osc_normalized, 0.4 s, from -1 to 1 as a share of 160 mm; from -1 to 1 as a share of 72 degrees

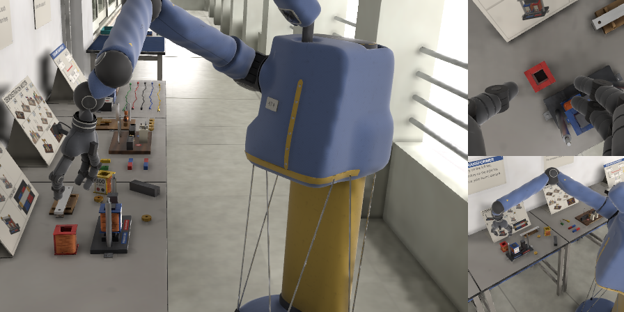R 932 -35 188, 10 -25 -96, -93 -38 0, 74, tips 0 -49 176, 15 47 178, -15 47 178. Base. Camera 1590 1278 780, -65 -69 -33, -74 68 4

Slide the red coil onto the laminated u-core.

[0.066, -0.013, -0.139, 0.016, 0.003, -0.233, 0.02, 0.000, 0.000, 0.000, 0.000, 0.000, 0.000, 0.000, 0.000, 0.000, 0.000, 0.000, 0.000]
